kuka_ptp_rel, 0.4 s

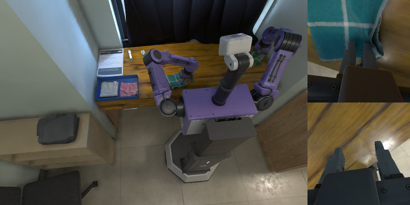R joints 148 15 -22 93 16 -62 26, 494 -455 161, -1 0 -100, -57 -82 0, 56. L joints 110 15 52 104 -55 -81 102, 433 81 28, 0 23 -97, 0 -97 -23, 14. Torso joints 667. Base. Camera -342 318 1179, 47 0 -88, -8 -100 -4

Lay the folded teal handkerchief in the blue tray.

R: PTP_REL {A1 0.05, A2 -0.13, A3 0.04, A4 -0.03, A5 0.05, A6 -0.14, A7 0.14}
L: PTP_REL {A1 2.93, A2 9.49, A3 0.99, A4 4.25, A5 -0.24, A6 1.07, A7 -5.42}
L: GRIP(42.6)
